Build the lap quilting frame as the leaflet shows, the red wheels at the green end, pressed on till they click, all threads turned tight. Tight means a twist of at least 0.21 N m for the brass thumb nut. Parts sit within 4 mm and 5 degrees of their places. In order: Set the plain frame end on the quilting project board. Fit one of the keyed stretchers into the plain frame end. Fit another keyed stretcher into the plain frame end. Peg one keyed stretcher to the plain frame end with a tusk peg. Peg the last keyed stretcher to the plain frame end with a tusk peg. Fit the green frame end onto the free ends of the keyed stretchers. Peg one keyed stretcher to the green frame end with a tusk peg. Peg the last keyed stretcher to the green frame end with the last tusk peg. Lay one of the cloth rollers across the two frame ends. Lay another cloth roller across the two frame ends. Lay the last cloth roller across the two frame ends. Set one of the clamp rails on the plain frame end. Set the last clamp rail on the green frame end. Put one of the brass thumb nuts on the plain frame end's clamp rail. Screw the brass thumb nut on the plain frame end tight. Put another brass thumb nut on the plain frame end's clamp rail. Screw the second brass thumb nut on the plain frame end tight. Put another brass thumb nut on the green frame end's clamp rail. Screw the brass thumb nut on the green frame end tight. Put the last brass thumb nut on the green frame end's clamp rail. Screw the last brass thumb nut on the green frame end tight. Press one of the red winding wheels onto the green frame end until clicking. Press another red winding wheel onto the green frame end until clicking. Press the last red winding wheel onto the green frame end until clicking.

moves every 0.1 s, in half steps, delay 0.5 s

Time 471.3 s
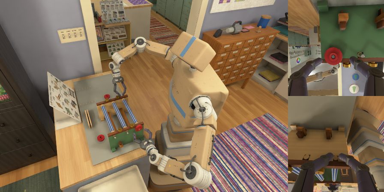C543 R463734505520587455591500542012t500486646i500514646e505650553 L502737413460522589409501459067t500541646i500458646e567683325

R580434566528504519500 L452458399475496486500
R579436564528504519500e552458524 L460468393474496484500
R575440562526504518500e549462516 L468480387472494486500
R566448553522504514500 L478490385472494486500
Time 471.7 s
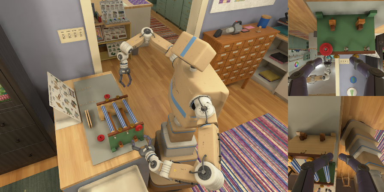C543 R476718520505595470592508539012t500485646i500514646e520637574 L498729392460534585410502457066t500541646i500458646e577671320

R551460542517504510500 L491496385471496484500
R534474527514502505500e507476490 L501496386468494483500
R518488512e493480483 L515496388465494483500
Re483488483 L527498391465494483500
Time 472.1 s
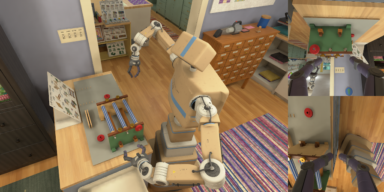C543 R490705534488599489591515538012t500486646i500514646e536629584 L489723369462553576412503453066t500541646i500458646e576665319

L538498399464494481500
L539496415465494483500e451460521
L534496438473496487500e455468520
L527498458480496490500
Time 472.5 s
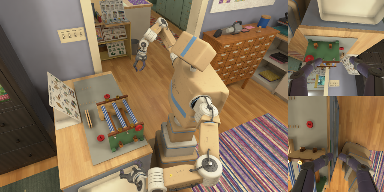C543 R497699540483598498591517538012t500485646i500514646e543626586 L489722344466571561415503448066t500541646i500458646e570659321

L514500482
R506500501
hold
hold
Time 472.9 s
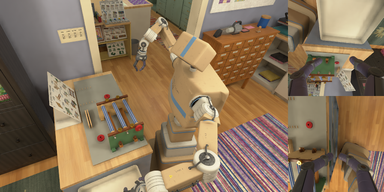C543 R497699540483599499591516538012t500485646i500514646e543626586 L495722326471585545417501444066t500541646i500458646e567653322

hold
hold
R507498500 L505500506
hold
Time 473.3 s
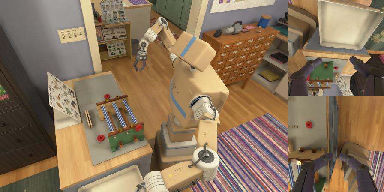C543 R497699540483599499591516538012t500485646i500514646e543626586 L497722322474588539418501443066t500541646i500458646e566651323

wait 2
B500499497
B501495486
B501488468
R505502506 B501481452
B502476440
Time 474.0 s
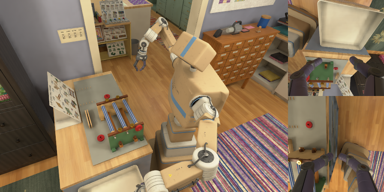C543 R497699540483599499591516538012t500485646i500514646e543625586 L496722322474588539418501443066t500541646i500458646e566651323

L508496511 B502474437
B502476440
B502481451
B501487465
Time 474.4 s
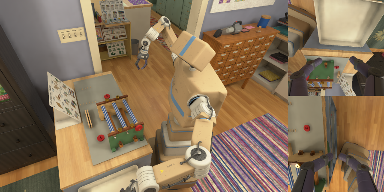C543 R503699551483599500594516531012t500485646i500514646e553626594 L484723334477588541413501450066t500541646i500458646e554651329

B501493482
B502495487
B506492475
B510487457
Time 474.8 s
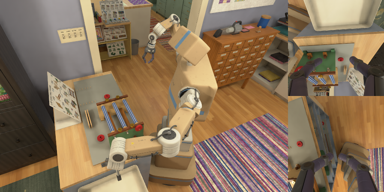C543 R518699575483599503598516514012t500485646i500514646e574626607 L463722364484588544406501466066t500541646i500458646e530651346

B513484444
B514481437
B514481438
B512483447
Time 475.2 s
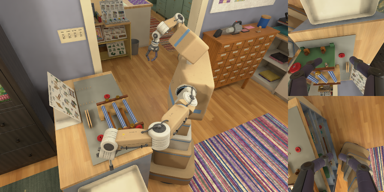C543 R524699581484599504598516508012t500485646i500514646e581626611 L456722374487588546404501471066t500541646i500458646e522651354

B509488460
B505494479
hold
hold
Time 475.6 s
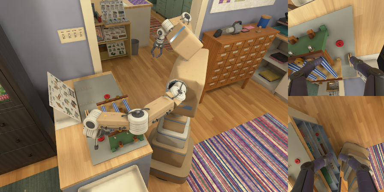C543 R538699599485599506598516491012t500485646i500514646e600626618 L436722407495588547401501488066t500541646i500458646e498651375

hold
hold
hold
hold
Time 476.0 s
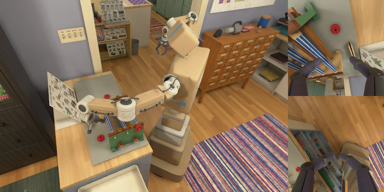C543 R546699606485599508597516484012t500485646i500514646e609626621 L429722422499588547400501496066t500541646i500458646e488651385

hold
R504502499 L507534500
L509572499
L509604499
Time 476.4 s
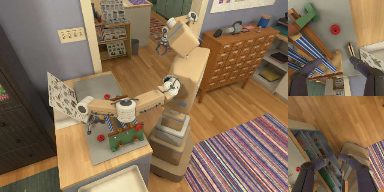C543 R546699606485599508597516484012t500485646i500514646e609626620 L429722421499588547400501496066t500541646i500458646e488651385

L508618497
L508624497
L510614497
L512590499
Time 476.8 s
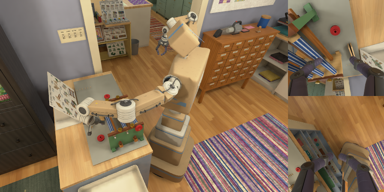C543 R546699606485599508597516484012t500485646i500514646e608626621 L429730421499588547400501496066t500541646i500459646e488654385

L509560499
L507530500
hold
L508500501
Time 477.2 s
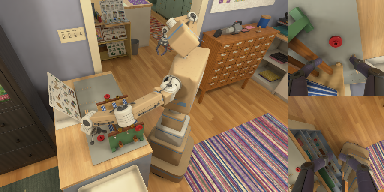C543 R546699606485599508597516484012t500485646i500514646e608626621 L429752421499588547400502496066t500541646i500459646e486662387

hold
L507500503
L506512508
L506524515
